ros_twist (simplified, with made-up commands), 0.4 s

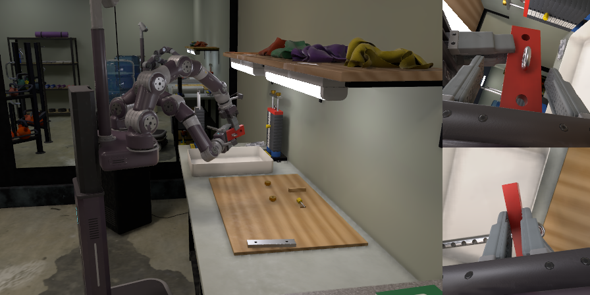R 581 14 250, 44 8 -89, 17 -99 0, 18. L 538 -11 220, 75 64 18, 20 5 -98, 84. Base. Camera -276 -1707 662, 40 88 -26, 91 -41 0

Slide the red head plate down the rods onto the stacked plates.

right_twist: {linear: {x: -0.002, y: -0.001, z: -0.001}, angular: {x: -0.01, y: 0.01, z: 0.00}}
right_gripper: {position: 0.000}
left_twist: {linear: {x: 0.001, y: 0.000, z: -0.001}, angular: {x: 0.00, y: 0.00, z: 0.00}}
left_gripper: {position: 0.084}
cmd_vel: {linear: {x: 0.000, y: 0.000}, angular: {z: 0.000}}
